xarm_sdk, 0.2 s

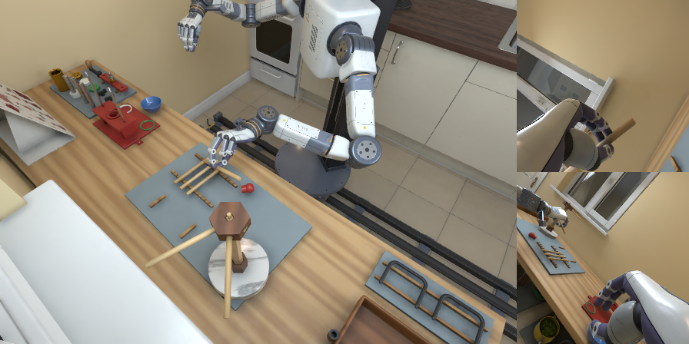R 585 -152 209, 28 41 -87, 41 76 50, 20, tips 15 29 124, 24 64 126, 6 64 125, -10 40 66, -21 39 60. L 589 471 185, 55 67 -50, -64 -4 -77, 8, tips 15 -36 124, 24 -59 125, 6 -58 125, -10 -43 56, -22 -41 51. Base. Camera 613 1040 850, -16 -60 -78, -97 25 0
right.set_servo_cartesian([585.5, -151.6, 208.9, 150.0, 2.6, 150.3])
right.set_gripper_position(178)
right.move_thumb(15.0, 29.0, 124.2)
right.move_index(23.7, 64.1, 125.5)
right.move_middle(6.3, 64.1, 125.2)
right.move_ring(-9.8, 40.5, 65.9)
right.move_little(-21.0, 39.3, 59.6)
left.set_servo_cartesian([589.2, 471.1, 184.6, -123.2, 23.8, -54.6])
left.set_gripper_position(70)
left.move_thumb(15.2, -35.5, 124.4)
left.move_index(24.0, -58.7, 125.4)
left.move_middle(6.4, -58.3, 125.5)
left.move_ring(-10.1, -43.1, 56.3)
left.move_little(-21.9, -41.3, 51.3)
base.move(0.0, 0.0, 0.0)

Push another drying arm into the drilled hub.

right.set_gripper_position(179)
right.move_thumb(14.5, 28.1, 124.6)
right.move_index(23.8, 64.0, 125.5)
right.move_middle(6.3, 63.9, 125.2)
right.move_ring(-9.8, 40.8, 65.1)
right.move_little(-20.7, 39.3, 59.7)
left.set_servo_cartesian([575.5, 497.3, 201.3, -120.2, 19.1, -45.3])
left.set_gripper_position(0)
left.move_thumb(15.3, -42.7, 122.3)
left.move_index(23.4, -55.5, 124.3)
left.move_middle(5.6, -53.8, 123.7)
left.move_ring(-10.2, -43.3, 56.1)
left.move_little(-21.4, -40.9, 51.6)
base.move(0.1, 0.0, 0.0)
